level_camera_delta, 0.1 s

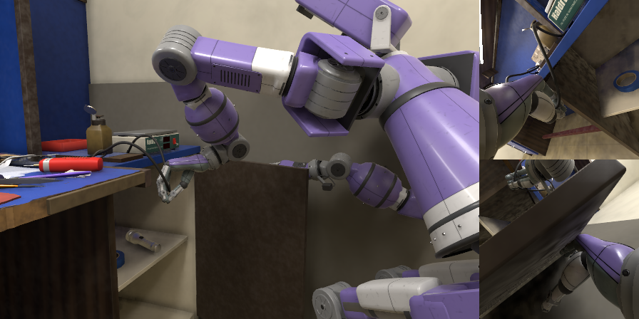R 112 255 1071, -49 75 45, -80 -59 12, 96, tips 15 -12 123, 20 104 125, 4 106 125, -13 107 122. L -187 226 850, -38 88 -30, 91 41 4, 0, tips 14 -43 124, 22 -51 126, 4 -49 125, -12 -47 122. Camera 492, 0 15 99, 100 0 0

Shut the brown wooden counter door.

R464501476505505501500t500500500i502502500m500500500r500500500 L512461494489500493500t502487495i498509497m500502499r500500500
